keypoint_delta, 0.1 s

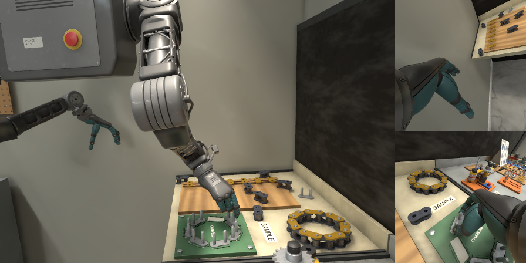R 85 397 773, 29 94 16, 45 1 -89, 23, tips 15 20 124, 15 71 125, 7 45 62, -10 43 56. L -410 247 1131, 1 100 -1, -80 0 -61, 96, tips 15 12 123, 21 -106 124, 4 -106 125, -13 -107 122. Base. Camera 456, -1 18 98, 100 5 0

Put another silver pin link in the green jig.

R501503500504501486491501513t501512498i501489498m500500500r500500500 L500500500t500500500i500500500m500500500r500500500 B500500500
